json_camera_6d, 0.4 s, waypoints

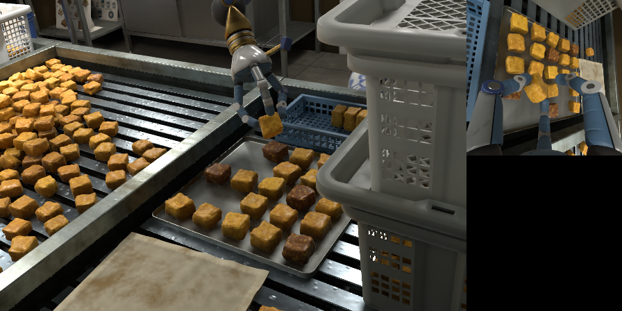R 71 -85 1034, 32 91 -24, -83 15 -55, 47, tips 0 -32 147, 26 15 147, -29 17 147. Base. Camera 590, -10 -85 -51
{"arm": {"position": [0.071, -0.085, 1.034], "rotation": [0.463, -0.377, -0.802, -0.825, 0.147, -0.545], "gripper": 0.047, "thumb": [0.000, -0.032, 0.147], "index": [0.026, 0.015, 0.147], "middle": [-0.029, 0.017, 0.147]}, "base": [0.000, 0.000, 0.000]}

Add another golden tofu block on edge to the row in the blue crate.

{"arm": {"position": [0.128, -0.127, 1.102], "rotation": [0.471, -0.593, -0.653, -0.628, 0.294, -0.720], "gripper": 0.046, "thumb": [0.000, -0.031, 0.147], "index": [0.025, 0.015, 0.147], "middle": [-0.027, 0.016, 0.146]}, "base": [0.000, 0.000, 0.000]}
